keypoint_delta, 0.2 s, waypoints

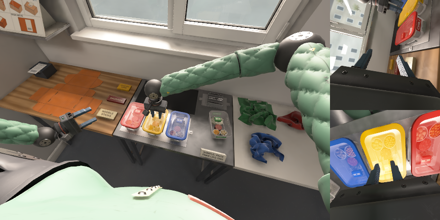R -45 653 444, 1 100 0, -97 1 26, 30. L -373 586 403, 76 10 64, -4 99 -10, 70. Head 15 53. Camera 1575, 0 80 60, 100 0 0

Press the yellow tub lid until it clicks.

R495515500499500500499500500 L500500499
